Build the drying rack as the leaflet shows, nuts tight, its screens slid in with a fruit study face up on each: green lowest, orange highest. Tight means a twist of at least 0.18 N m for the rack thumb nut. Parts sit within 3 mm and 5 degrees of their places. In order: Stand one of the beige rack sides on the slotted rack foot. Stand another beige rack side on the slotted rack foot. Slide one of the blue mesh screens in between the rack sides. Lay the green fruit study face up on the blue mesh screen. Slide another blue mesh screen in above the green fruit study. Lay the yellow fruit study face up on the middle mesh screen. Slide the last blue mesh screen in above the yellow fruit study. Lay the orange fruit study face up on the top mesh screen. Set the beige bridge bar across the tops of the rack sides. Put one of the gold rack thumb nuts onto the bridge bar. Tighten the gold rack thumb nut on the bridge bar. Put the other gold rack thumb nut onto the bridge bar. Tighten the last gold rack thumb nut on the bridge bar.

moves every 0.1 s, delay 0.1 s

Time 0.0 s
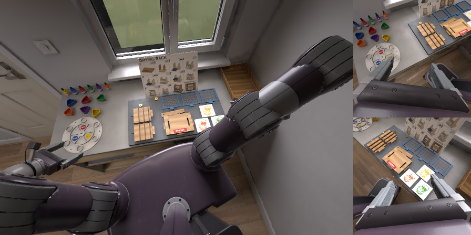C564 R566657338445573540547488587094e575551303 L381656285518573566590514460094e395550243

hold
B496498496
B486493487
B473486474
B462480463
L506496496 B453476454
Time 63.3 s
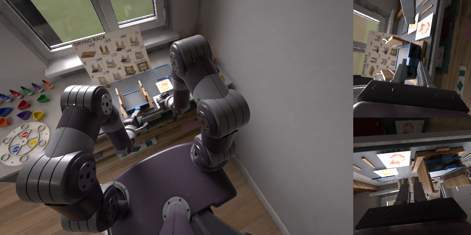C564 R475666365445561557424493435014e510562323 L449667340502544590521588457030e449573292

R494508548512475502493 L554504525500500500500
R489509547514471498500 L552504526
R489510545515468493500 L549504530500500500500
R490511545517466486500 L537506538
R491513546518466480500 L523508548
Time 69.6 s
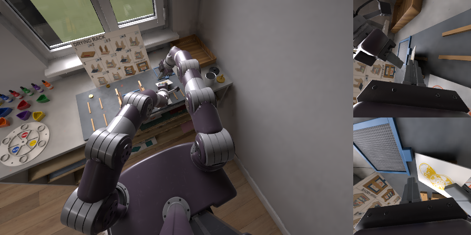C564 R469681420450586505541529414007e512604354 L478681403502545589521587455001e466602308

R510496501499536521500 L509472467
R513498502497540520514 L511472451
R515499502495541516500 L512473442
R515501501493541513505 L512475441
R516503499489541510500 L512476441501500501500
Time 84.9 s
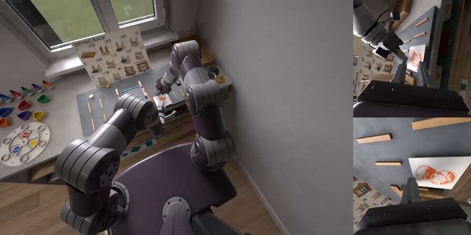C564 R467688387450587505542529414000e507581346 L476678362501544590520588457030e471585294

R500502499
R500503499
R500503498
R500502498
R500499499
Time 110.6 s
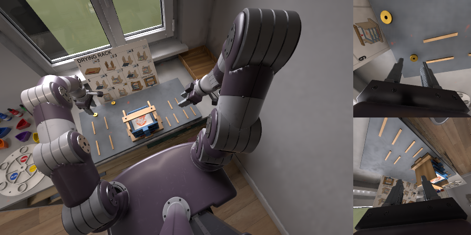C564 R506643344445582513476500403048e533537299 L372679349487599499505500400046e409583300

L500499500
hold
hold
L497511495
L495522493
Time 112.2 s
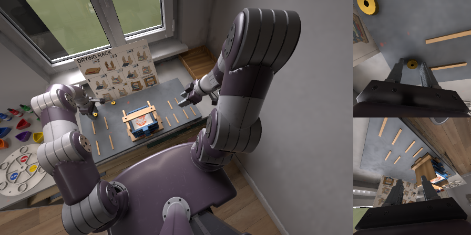C564 R505643344445582514476500403048e533537299 L369692347486599499505500400043e406592302

L500501500500500500497
hold
L500501499500500500497
hold
L500500499500500500497
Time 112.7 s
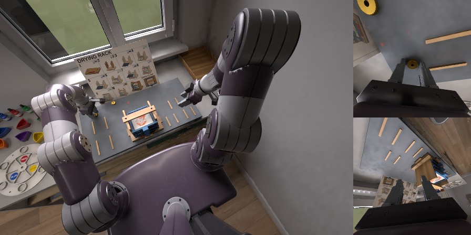C564 R505643344445582514476500403048e533537299 L369692347487599499505500400037e406592302

hold
L500500499500500501497
hold
L500501499500500500497
hold
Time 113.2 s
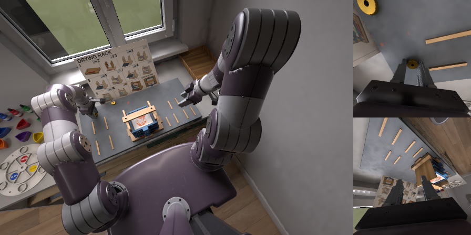C564 R505643344445582514476500403048e533537299 L369692347486599499505500400028e406592302

L500501499500500500497
hold
L500501499500500500497
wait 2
L500495499500500500496
L500486499500500500508
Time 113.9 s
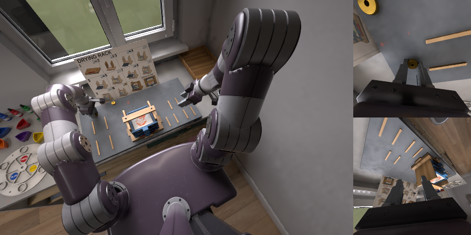C564 R505643344445582514476500403048e533537299 L369692347487599499505500400025e406592302

L510472495501493500500
L528460487501480498500
L541453482501470497500
L545451480500467497500
L545451480499467497500
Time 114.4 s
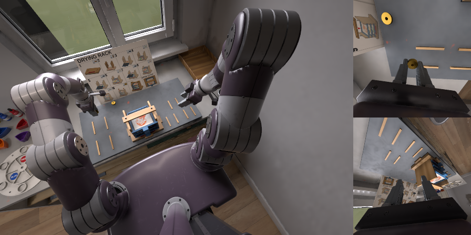C564 R505643344445582513476500403048e533537299 L379677343488599499530502405025e412575298

L544452480500467497500
L545454480501468498500
L547457479502470499500
L551464477500471499500
L556474474498473498500
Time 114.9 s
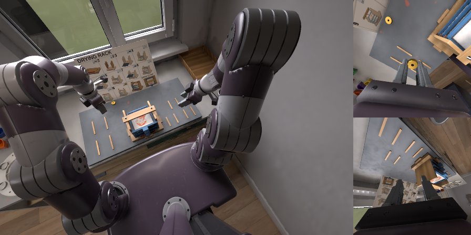C564 R505643344445582513476500403048e533537299 L405651333492600497581504441025e427552286

L559485473496475498500
L561493471494476499500
L547502477495482500500
L524509488497491500500
L506510496
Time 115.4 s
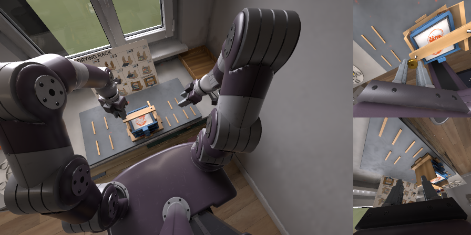C564 R505643344445582513476500403048e532537300 L433646322495599488597502477025e441543277

L500506499
hold
hold
hold
hold
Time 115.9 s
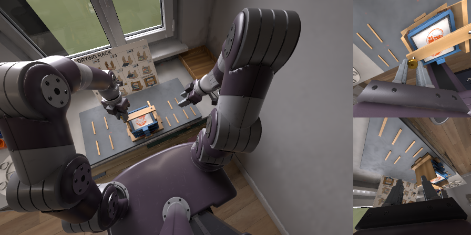C564 R505643344445582513476500403048e533537299 L434649322496599487597501478025e442545279

hold
L500499498
hold
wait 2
L500500500501500499490
L501501501
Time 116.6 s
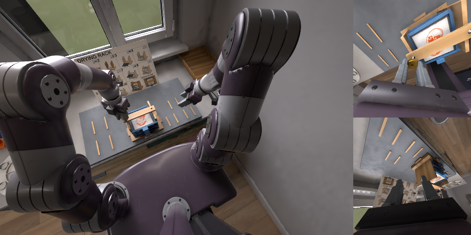C564 R505643344445582513476500403048e533537299 L434649321496599488597501477025e442544278

L502502501502500500500
hold
L500501499
L500502498
L500503498
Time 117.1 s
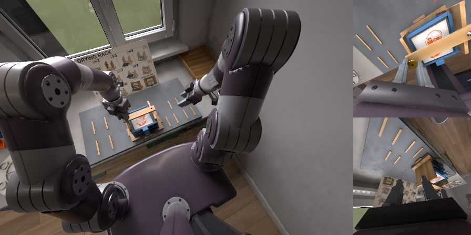C564 R505643344445582513476500403048e533537299 L434650322497599490597501478024e442545279

L500503499
L499504499
L500499499
hold
hold
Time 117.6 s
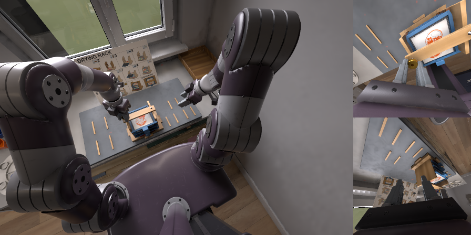C564 R505643344445582514476500403048e533537300 L434650322497599490597501477024e442545279

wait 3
L499499499
L499498499
L500496499
L500496500
L499497500
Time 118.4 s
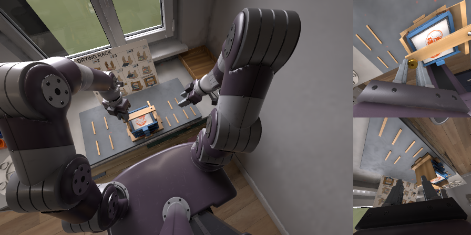C564 R505643344445582513476500403048e533537299 L434650322497599490597501478024e442545278

L499500500499500499500
L499501499
L499502498500500500500
L500502498
L500503498
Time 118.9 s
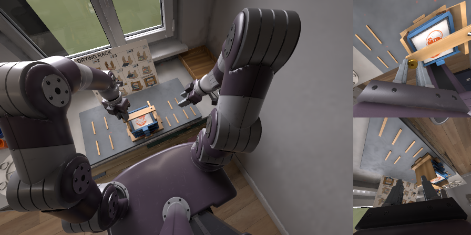C564 R505643344445582513476500403048e533537299 L434650322497599489597500478024e441545279

L500503499
L500504499
L500504499
hold
L500501498
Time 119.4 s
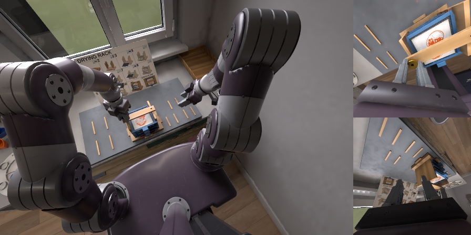C564 R505643344445582513476500403048e533537299 L434652322497599489597500478024e441546280

L500499499
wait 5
L500499498500500500512
hold
hold
hold
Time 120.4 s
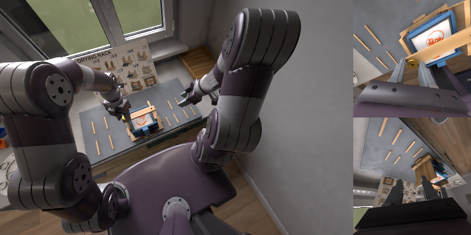C564 R505643344445582513476500403048e533537299 L434652322497599489597500478036e441546280

L500500500502500500500
L500499501505500499500
L500499501508500498500
L500499501509500498500
L500499500506500498500
L500499500503500499500
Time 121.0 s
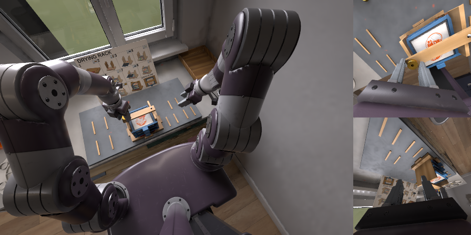C564 R505643344445582513476500403048e533537299 L434652323499600498597501477036e441544277

L500499500501500500464
hold
L500499499
hold
L500499499500512500500
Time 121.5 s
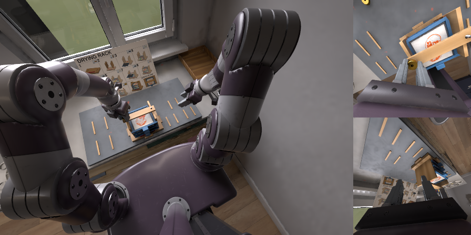C564 R505643344445582513476500403048e533537299 L434652323500600501597501477024e441544276

L500499499500535500500
L500499499500552500500
L500499499500556500500
L500499498500557500500
L500499498500558500500
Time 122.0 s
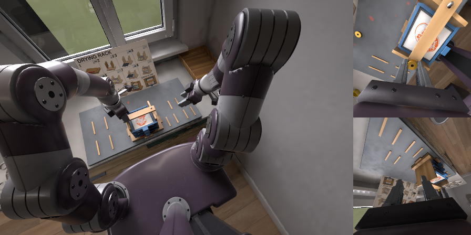C564 R505643344445582513476500403048e533537299 L434652323499600501564501423024e441544276

L500500498500558500500
L500500498500557500500
L500500498500557500500
L500500498500557500500
L500500498500558501500
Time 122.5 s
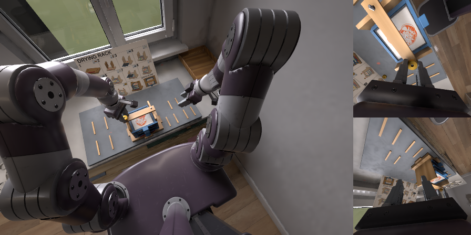C564 R505643344445582513476500403048e533537299 L434652323500600501473501404024e441544276

L500500497500558501500
L500500497500558501500
L500501498499557501500
L500501498499557501500
L499501498500557501500
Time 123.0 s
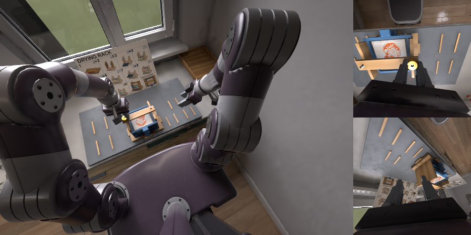C564 R505643344445582513476500403048e533537299 L434652324500600502401500488024e441544276

L499501497500558501500
L499500498500557501500
L500500498500557502500
L500500498500557501500
L500500498500557501500
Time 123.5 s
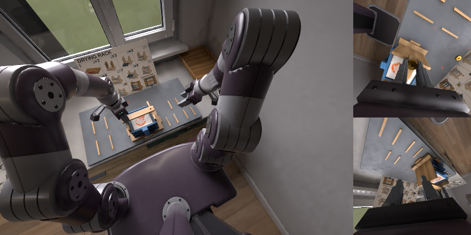C564 R505643344445582513476500403048e533537299 L434652323500600501442499581024e441544276

L499500498500558501500
L499500498500558501500
L499500499500557501500
L499500499500557501500
L499500500500558501500
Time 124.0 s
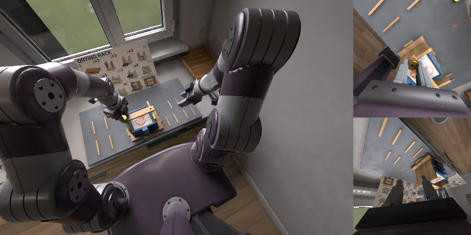C564 R505643344445582514476500403048e532537300 L434652323500600501543499590024e441544276

L499500500500545500500
L499500500500522500500
hold
hold
L500500500500499500512
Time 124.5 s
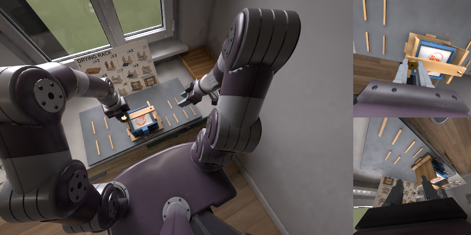C564 R505643344445582514476500403048e533537300 L434652323500600501588499548024e441544276

hold
hold
hold
L500499499500496500500
L500499499500476500500
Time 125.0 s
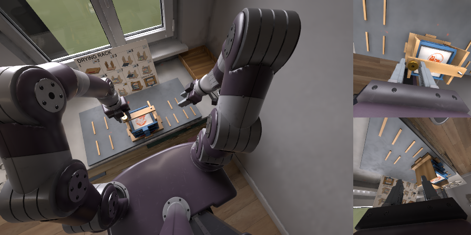C564 R505643344445582513476500403048e533537299 L434653323500600501588499548036e441544276

L500499499500454500500
L500499499500444500500
L500499499500441499500
L500499499500442499500
L499499499499442499500
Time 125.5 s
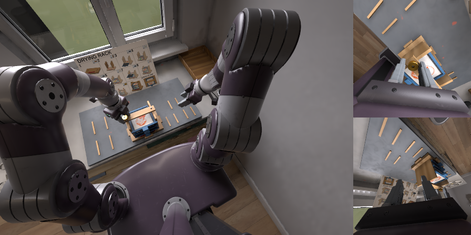C564 R505643344445582513476500403048e533537299 L434653323500600501528499596036e441544276

L499499499499441500500
L500500499500441500500
L501500498500442500500
L500499498500442499500
L500499499500442499500
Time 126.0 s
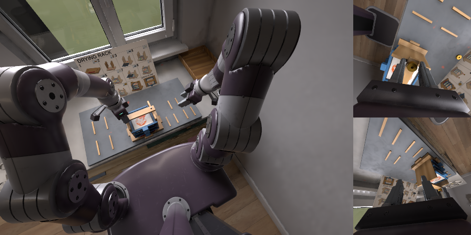C564 R505643344445582513476500403048e533537299 L434653323499600501428499569036e441544276

L500500499500442499500
L500500499500442499500
L500499499500441499500
L500499499500441500500
L500499499499442500500
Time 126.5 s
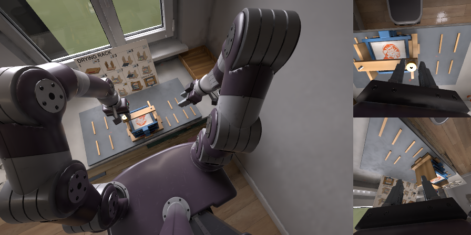C564 R505643344445582513476500403048e533537299 L434653323500600501405500468036e441544276

L500499499500441499500
L499499499500441499500
L499500498500442499500
L500500499500442500500
L500499499500442500500
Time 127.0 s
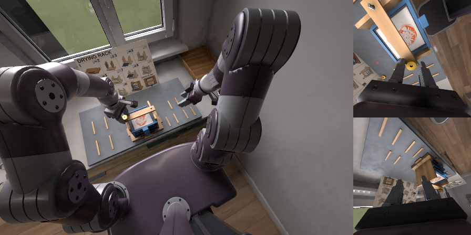C564 R505643344445582513476500403048e533537299 L434653323500600501485501401036e441544276

L500499499500441499500
L500499499500441499500
L500499499500446500500
L500499499500466500500
L500499499500488500464
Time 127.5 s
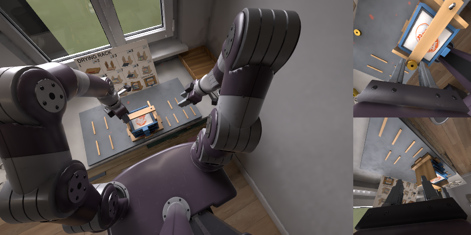C564 R505643344445582513476500403048e533537299 L434653323500600501579500439036e441545276

hold
hold
hold
L500500499501504500500
L500500499501524500500
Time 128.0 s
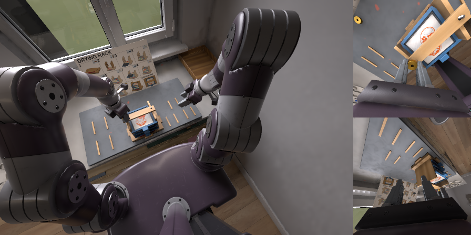C564 R505643344445582513476500403048e533537299 L434653323500600501585500448024e441545276

L500500499500546501500
L500500499500557501500
L500500498501559500500
L500500498501558500500
L500500498500558501500
